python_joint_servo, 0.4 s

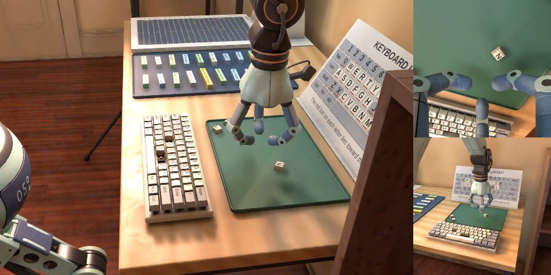R joints 2 28 99 1 43 93, 485 -20 62, -1 0 -100, -10 -99 0, 29, tips 0 -23 133, 19 11 133, -20 11 132. Torso joints 211. Base. Camera 325 -637 480, 8 83 -55, 100 -9 1
arm.servo_j([0.041, 0.497, 1.728, 0.014, 0.748, 1.621])
arm.gripper.move(0.029)
arm.move_thumb(0.000, -0.023, 0.133)
arm.move_index(0.019, 0.011, 0.133)
arm.move_middle(-0.020, 0.011, 0.132)
torso.move(0.211)
base.move(0.000, 0.000, 0.000)

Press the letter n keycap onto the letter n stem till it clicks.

arm.servo_j([0.050, 0.638, 1.571, 0.017, 0.752, 1.995])
arm.move_thumb(0.000, -0.022, 0.133)
arm.move_index(0.020, 0.011, 0.132)
arm.move_middle(-0.019, 0.011, 0.132)
